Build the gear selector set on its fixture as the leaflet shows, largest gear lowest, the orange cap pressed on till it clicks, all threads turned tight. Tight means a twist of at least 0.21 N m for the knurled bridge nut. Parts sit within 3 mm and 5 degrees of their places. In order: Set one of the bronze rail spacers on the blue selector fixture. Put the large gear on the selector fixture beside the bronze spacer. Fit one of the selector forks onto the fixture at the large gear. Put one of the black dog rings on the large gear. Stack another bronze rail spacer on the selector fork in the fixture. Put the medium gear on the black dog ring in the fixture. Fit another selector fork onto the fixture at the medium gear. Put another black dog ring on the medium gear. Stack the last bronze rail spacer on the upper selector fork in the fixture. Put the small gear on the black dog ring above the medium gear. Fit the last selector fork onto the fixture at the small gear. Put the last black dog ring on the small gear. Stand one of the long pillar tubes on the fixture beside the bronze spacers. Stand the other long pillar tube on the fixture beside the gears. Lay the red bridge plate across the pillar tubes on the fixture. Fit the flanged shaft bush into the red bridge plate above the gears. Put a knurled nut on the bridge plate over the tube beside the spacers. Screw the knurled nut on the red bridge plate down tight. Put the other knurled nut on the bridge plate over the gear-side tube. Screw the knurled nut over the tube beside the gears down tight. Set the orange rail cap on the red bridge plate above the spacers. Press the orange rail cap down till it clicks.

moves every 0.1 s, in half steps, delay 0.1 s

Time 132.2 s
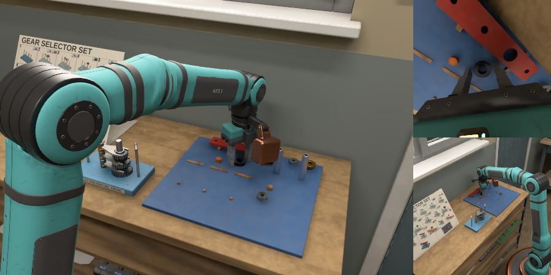C532 R529654464500600500586500551048

hold
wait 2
R499482498
R494466499
R475446494500494500500
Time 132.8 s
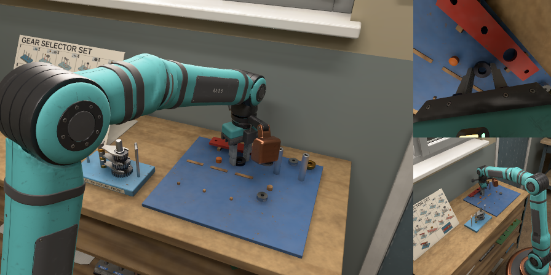C532 R529653464500600500586501551037

R449436489500488500500
R412434480500480500500
R383438474500474500500
R363444469500470500500
